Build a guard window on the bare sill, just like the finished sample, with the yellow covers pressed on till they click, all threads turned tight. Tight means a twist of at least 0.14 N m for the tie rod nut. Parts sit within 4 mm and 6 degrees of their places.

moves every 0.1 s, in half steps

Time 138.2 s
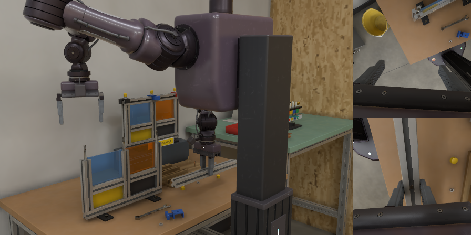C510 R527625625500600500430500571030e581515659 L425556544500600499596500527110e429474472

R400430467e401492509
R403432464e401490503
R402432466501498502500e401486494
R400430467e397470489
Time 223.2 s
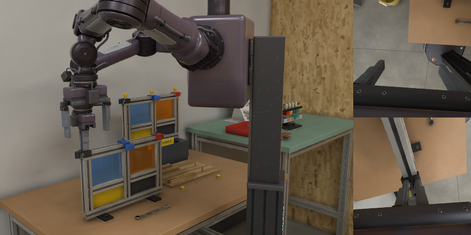C510 R419585573499600500557500418012e471493621 L439556507500600500572500569110e477474445

R503500503500502500515
hold
hold
hold
hold
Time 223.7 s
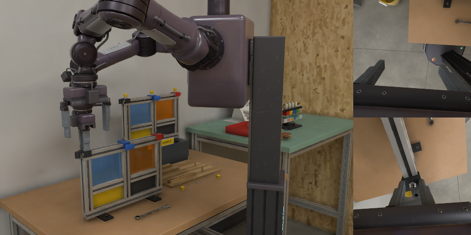C510 R419586573500600500556500417027e471493622 L439556507500600500572500569110e477474445

hold
R504492501
R504474501e500480489
R508454506500498500505e503460497
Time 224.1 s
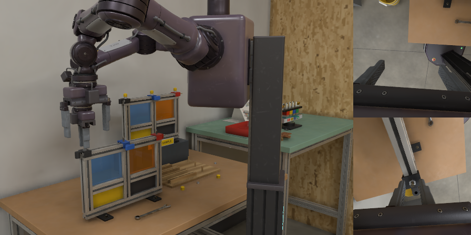C510 R419582573500600500556500417027e471491622 L439556507500600500572500569110e477474445

R528448531500492500500e512446534
R551456563500484500500e523444572
R568476586500478500500e533458594
R578492596499474498500
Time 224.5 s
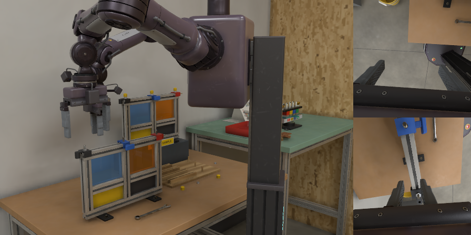C510 R430575587499600500567501426032e476479637 L439556507501600500572500569110e477474445

R580500597499472498500
R580504597500472500500
R578502596500474500500e562490586
R580502595499474498500
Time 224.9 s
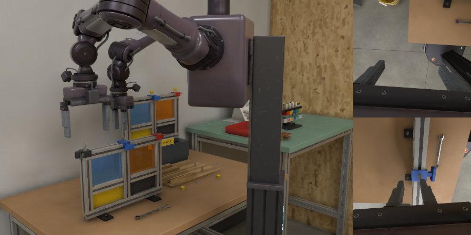C510 R447575609499600500581500441032e489477659 L439556507500600500572500569110e477474445

R580502597499474498500
R580502597500474500500
R578502598500474500500
R578504598502472499500
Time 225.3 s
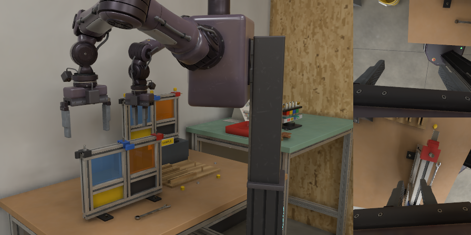C510 R464576631500600499591500459032e510477677 L439556507500600500572500569110e477474445

R578512596502472499500
R577522594500474500500
R573536589500476500500
R570550586502476499500e605562523
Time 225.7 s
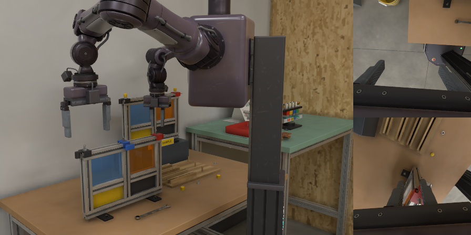C510 R479581649500600499597500476032e536486688 L439556507500600500572500569110e477474445

R570554586502476499500e606566512
R570552586500476500500e606558501
R571550588500476500500e598544489
R573552587502476499500e586532485
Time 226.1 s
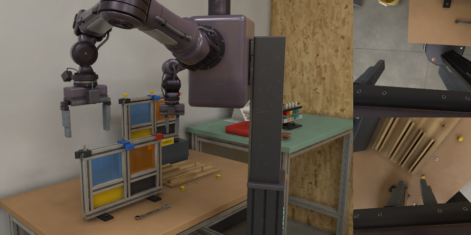C510 R496595671500600499600500496032e561499688 L439556507500600500572500569110e477474445

R570550586503474501500e570516482
R570550586503474501500
R570550586503476501500
R568550586501476502500
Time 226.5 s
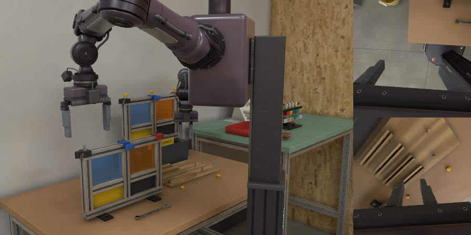C510 R511606690500600499599500515032e575502683 L439556507500600500572500569110e476474445

R570552586500476500500
R572552585502476499500
R570550586503474501500
R570548586501474502500e476486510 Le499500503
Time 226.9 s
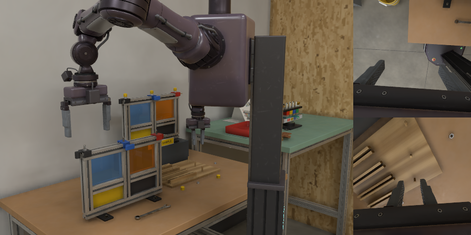C510 R527618710500600499594500534032e577501682 L439556507500600500572500569110e476474445

R570548586500476500500e460486518
R569550584502476499500e450500520
R568548586503476501500
R567548585503476501500
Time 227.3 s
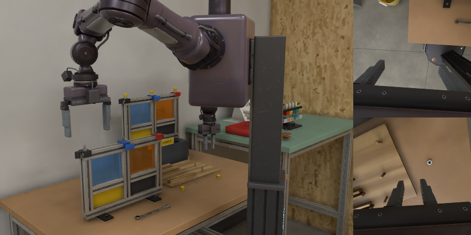C510 R542630730500600499586500550032e566501686 L439556507500600500572500569110e476474446

R555554568502480499500e434548510
R542558549502486499500e442564503
R525554523500492500500
R508542506
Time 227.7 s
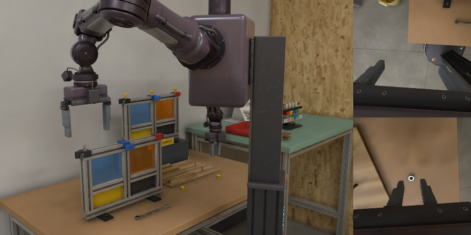C510 R549642739500600499581500559032e554513687 L439556507500600500572500569110e476474445

R501522497
R501504497
hold
hold
hold
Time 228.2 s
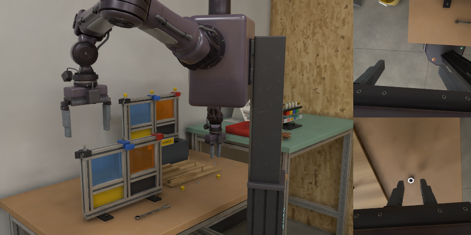C510 R550644739500600499581500558032e552516687 L439556507500600500572500569110e476474445

hold
R499498496
R497498497
hold
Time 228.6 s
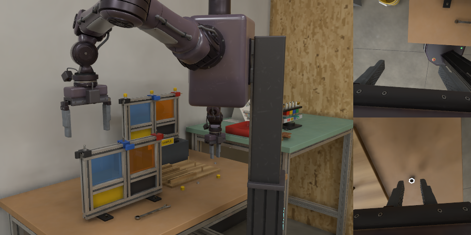C510 R549644739500600499581500558032e552516687 L439556507500600500572500569110e476474446

hold
R501498497
hold
R502504495503508501500
R502518495503526501500
R502526495500534500500
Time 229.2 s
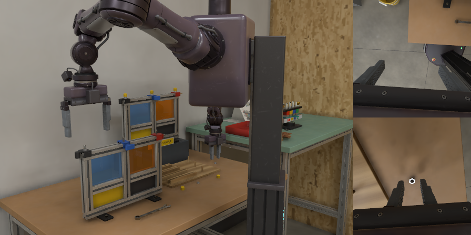C510 R549646738500600500586500551032e552518686 L439556507500600500572500569110e476474445

R502526495500524500500
R501520497500512500468
R501510497
hold
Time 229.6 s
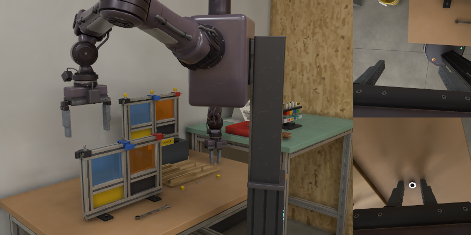C510 R549651738500600499592500540032e550523684 L439556507500600500572500569110e476474445

hold
hold
hold
hold
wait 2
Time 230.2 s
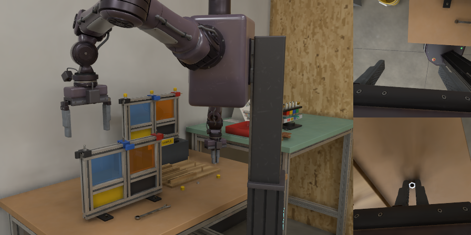C510 R549651738500600500592500540012e550523684 L439556507500600500572500569110e476474445

hold
R501476497500494500500
R497454492500484500500
R484438472500464500500
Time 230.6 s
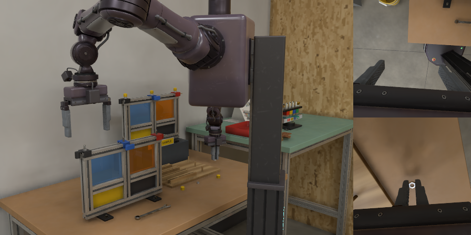C510 R548645737500600500587500549012e552517686 L439556507500600500572500569110e476474445

R466430446500444500500
R452432428500432500500
R443438416498426501500
R439442411497426499500
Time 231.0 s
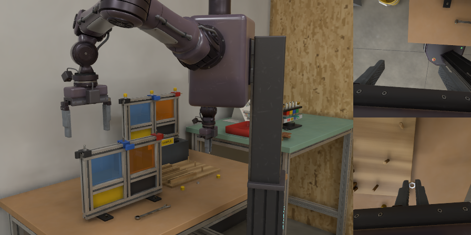C510 R537630721500600501551500586012e565501686 L439556507500600500572500569110e476474445

R438442414497426499500
R438442414498426501500
R438442414500428500500
R438442414500428500500
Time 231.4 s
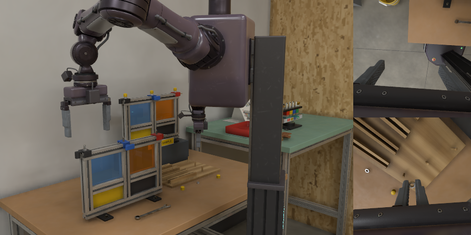C510 R523617702500600501497499600012e574496684 L439556507500600500572500569110e476474446

R438442414497426499500
R440442413497426499500
R440442413500428500500
R440442413500428500500
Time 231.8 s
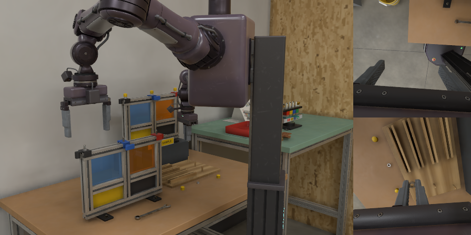C510 R510604683500600501443499582012e573495684 L439556507500600500572500569110e476474446

R440442413500428500500
R438444414500428500500
R438444414497428499500
R441444415497428499500
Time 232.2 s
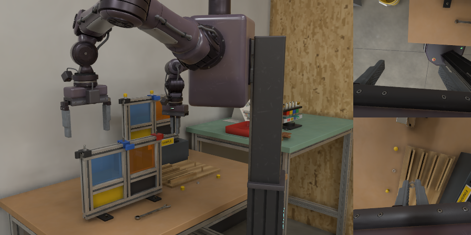C510 R496592664500600500408500539012e563499687 L439556507500600500572500569110e476474446

R443444416500430500500
R450454429500440500500
R460464440500452500500e422496506
R465468447498458501500e425474503
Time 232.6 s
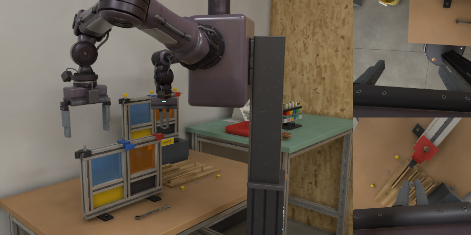C510 R485582648500600501400500495012e546501689 L439556507500600500572500569110e476474445

R466470450500460500500e425472498
R468476450500460500500e425474492 Le497500503
R470490457500466500500e435476491
R478502467498474501500e452478489
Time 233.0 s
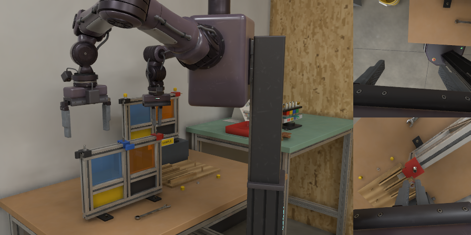C510 R478578639500600501405500468012e531495688 L439556507500600500572500569110e476474445

R489506481498486501500
hold
hold
hold
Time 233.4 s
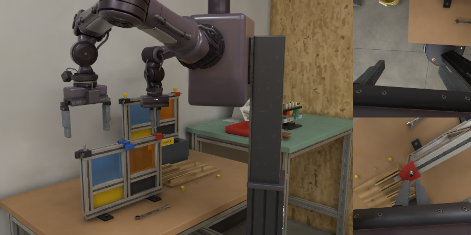C510 R477579637500600500407500464012e528493687 L439556507500600500572500569110e476474445

hold
hold
hold
R503500501
hold
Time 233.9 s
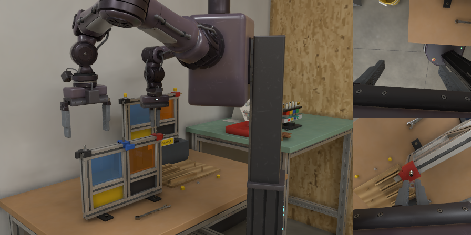C510 R477579637500600500407500464012e528493687 L439556507500600500572500569110e476474445

hold
hold
R506500492
R509500482e485492494
R509502482e483486493
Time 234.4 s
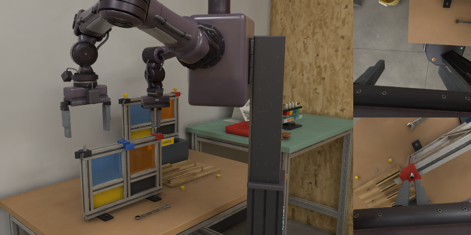C510 R478580635500600500407500464012e527493687 L439556507500600500572500569110e476474445

R506502487e485490493
R504504492e490492495
R505508496e492494496
R504508499e492494496
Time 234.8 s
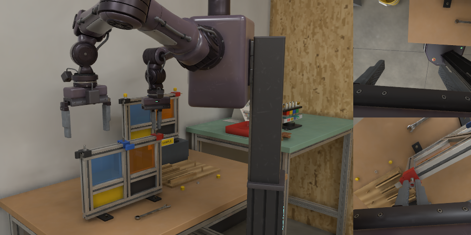C510 R478581634500600500407500464012e525491686 L439556507500600500572500569110e477475445

R504510499e490496495
R504512499
hold
hold
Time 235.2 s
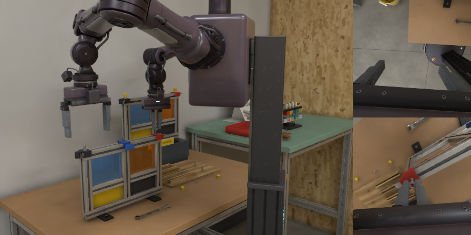C510 R478581634499600501407499464012e525490686 L439556507500600500572500569110e476474445

hold
R504506501
R503494503
R503492503
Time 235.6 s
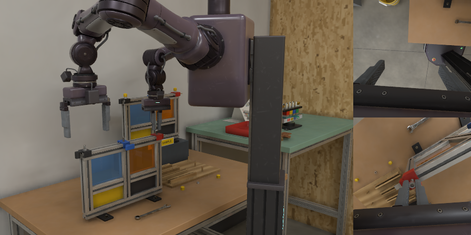C510 R478582633500600500407500464012e525490686 L439556507501600500572500569110e476474445

hold
hold
R499498503
hold
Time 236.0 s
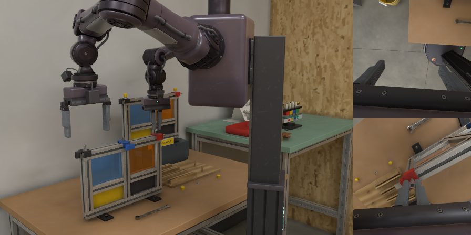C510 R478581633500600500407500464012e525490686 L439556507500600500572500569110e477474445

R500498500
hold
R502498499
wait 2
R504498499
